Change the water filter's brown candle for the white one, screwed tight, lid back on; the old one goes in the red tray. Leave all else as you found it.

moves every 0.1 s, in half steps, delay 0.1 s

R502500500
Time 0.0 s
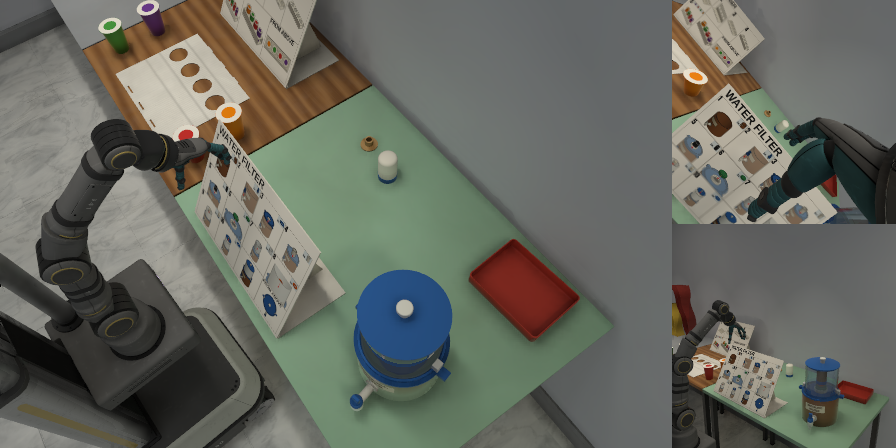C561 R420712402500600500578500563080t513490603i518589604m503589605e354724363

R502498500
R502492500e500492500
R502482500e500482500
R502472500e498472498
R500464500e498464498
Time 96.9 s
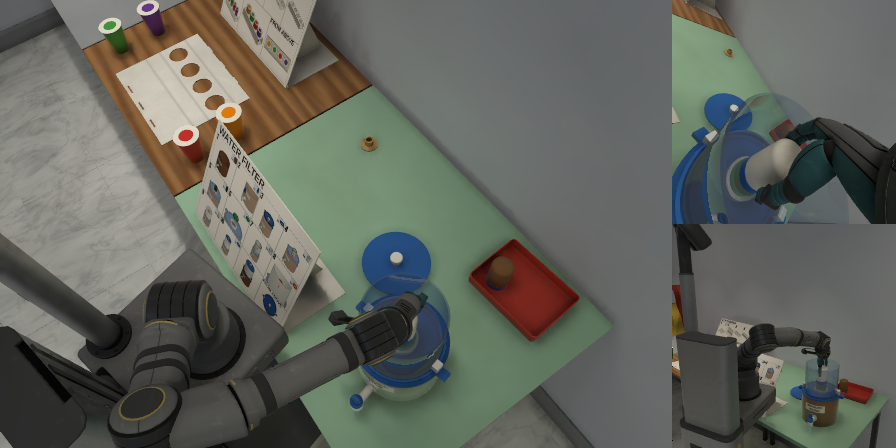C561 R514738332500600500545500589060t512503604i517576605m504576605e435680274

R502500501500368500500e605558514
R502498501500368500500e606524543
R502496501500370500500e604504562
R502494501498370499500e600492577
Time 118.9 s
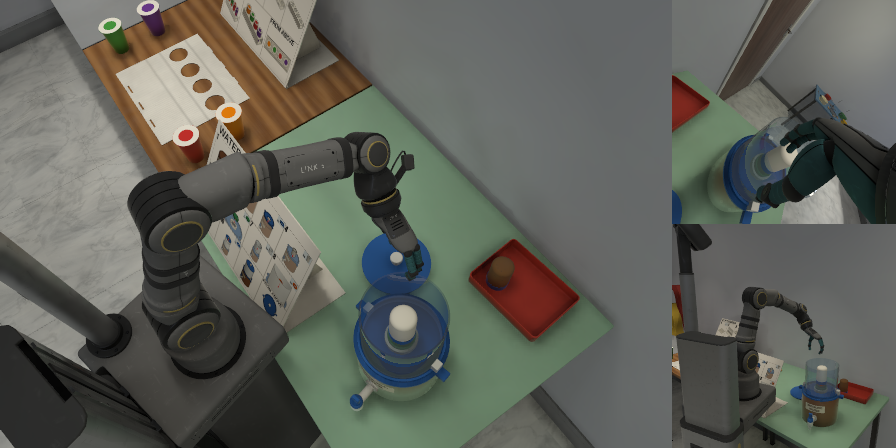C561 R515721362500600500553499415058t512504604i518575605m503574605e437649341

R502608597500446500500
R501626578502448501500
R500636567502450501500
R502638561502450501500
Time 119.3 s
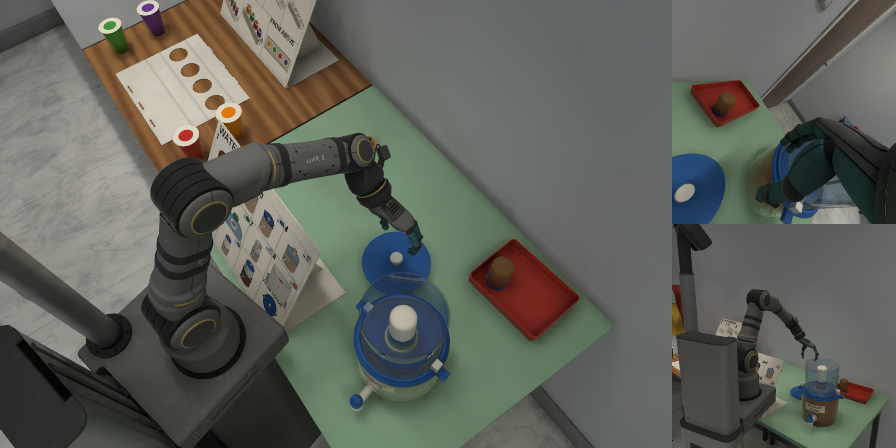C561 R515742378500600499578499438058t513504604i518575605m503574605e443653350

R501638557503450499500e547544552
R501638551503452499500
R499632544502454501500
R499612529502462501500
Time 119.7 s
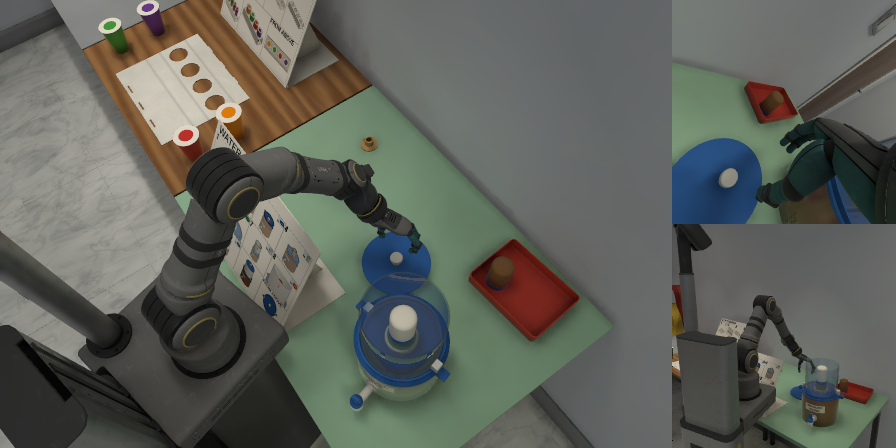C561 R515767388500600499593500464058t513504604i518575605m503574605e451662360

R500584513502472501500
R501548503503484499500
R501520498
hold
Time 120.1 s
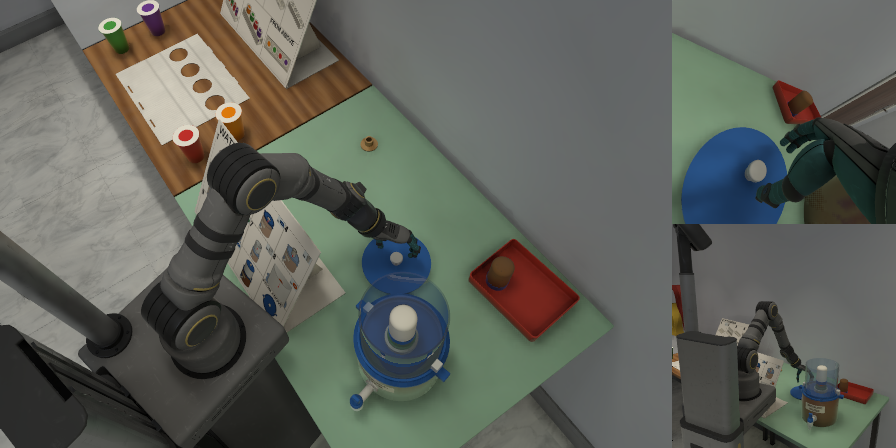C561 R515779390500600500597500477058t513504604i518575605m503574605e454667365

R501500498500500500500
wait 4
R503500499
R503500497
hold
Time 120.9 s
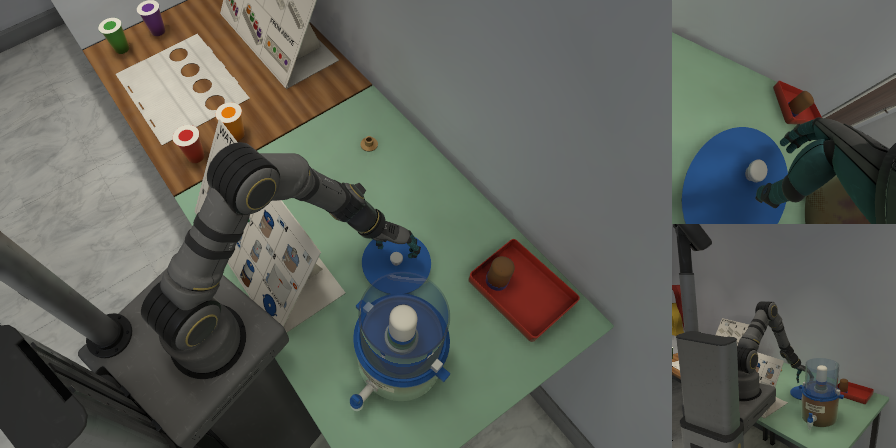C561 R515779390500600500597500477058t513504604i518575605m503574605e454668365

hold
hold
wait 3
R503530503
R505562506
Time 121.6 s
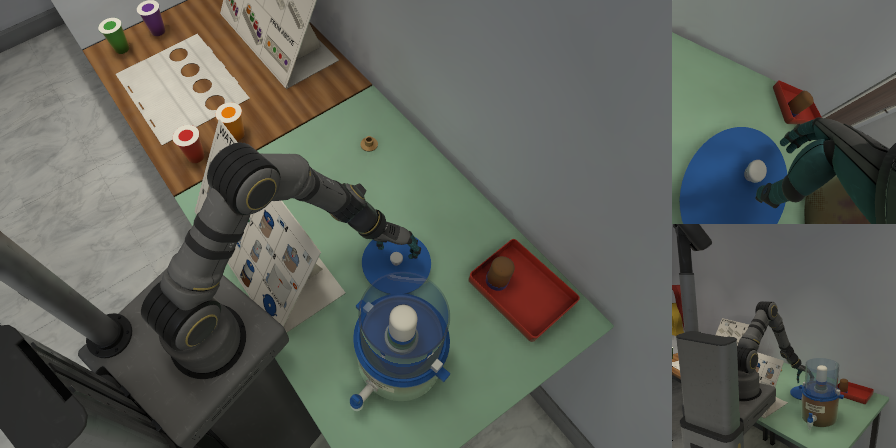C561 R515780390500600500597500477058t513504604i518575605m503574605e454668366

R505578506
R503570503
R503544499
hold
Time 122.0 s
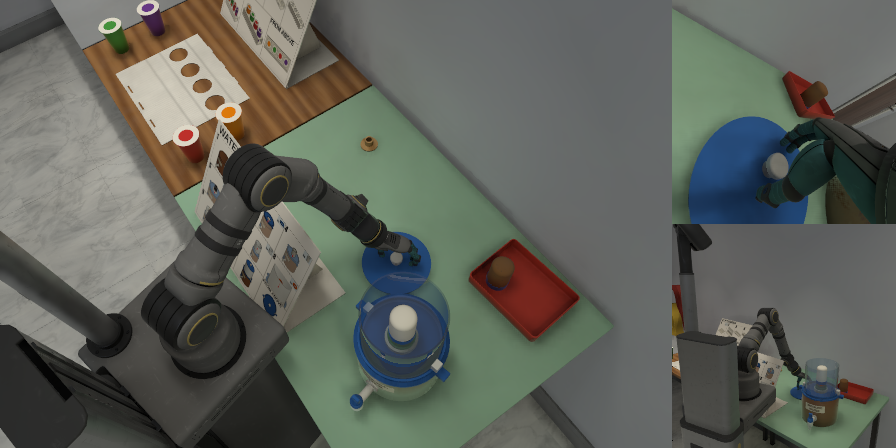C561 R516793390500600500597500477058t513504604i518575605m503574605e457678372

hold
R500498500
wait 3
Rt500505500i500494500m500495500
hold
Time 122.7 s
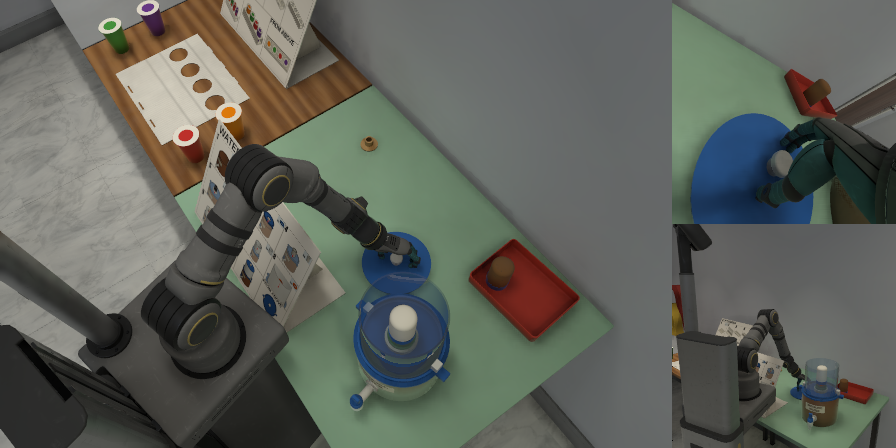C561 R516793390500600500597500477057t513505604i518574605m503574605e457678373

Rt500505500m500495500
Rt500505500i500495500m500495500
Rt500505500i500495500m500495500
Ri500495500m500495500
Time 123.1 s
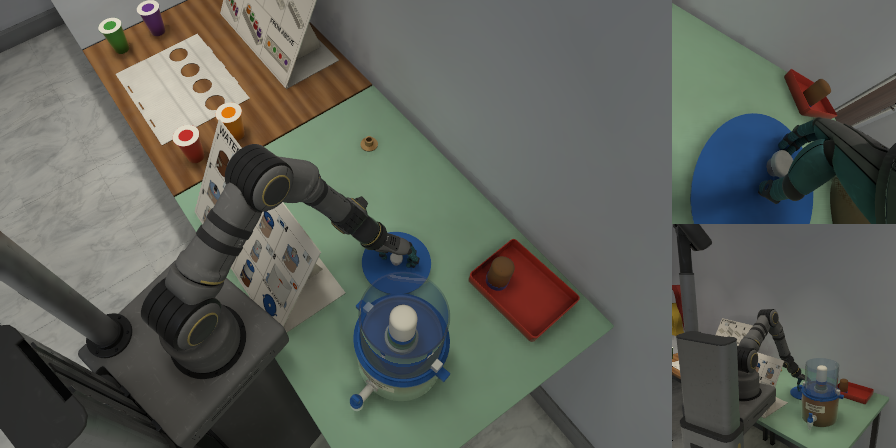C561 R516793390500600500597500477043t513511604i518567605m503567606e457678373

Rt500504500i500495500m500495500
Rt500504500i500495500m500494500
Rt500504500i500495500m500494500
Rt500504500i500495500m500494500
